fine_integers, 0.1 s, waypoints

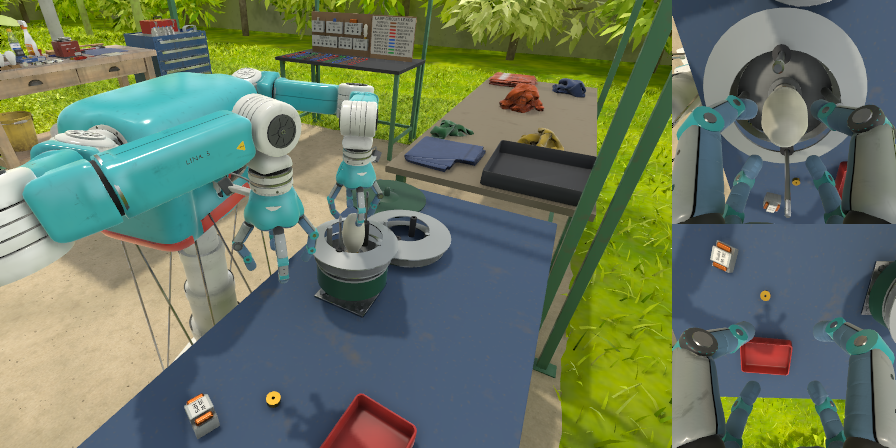R 400 -287 312, 1 -1 -100, 83 56 0, 69, tips 0 -41 123, 41 0 123, 0 41 123, -41 0 123. L 442 7 240, -1 0 -100, 87 50 0, 64, tips 0 39 123, 39 0 123, 0 -38 123, -39 0 123. Base. Camera 629 -704 679, -26 80 -54, 95 31 1
40038,-28683,31197,14647,27684,-55,6912,0,-4148,12293,4137,0,12341,0,4104,12268,-4146,0,12286,44227,726,23996,-15668,-27126,8,6376,0,3885,12307,3874,0,12344,0,-3831,12326,-3893,0,12315,0,0,0

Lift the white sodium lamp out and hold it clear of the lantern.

40059,-28693,31197,14649,27683,-56,6950,0,-4077,12284,4107,0,12298,0,4138,12271,-4181,0,12290,44325,717,24052,-26289,-17055,47,6464,0,3857,12312,3928,0,12354,0,-3890,12336,-3924,0,12345,-19,-3,5
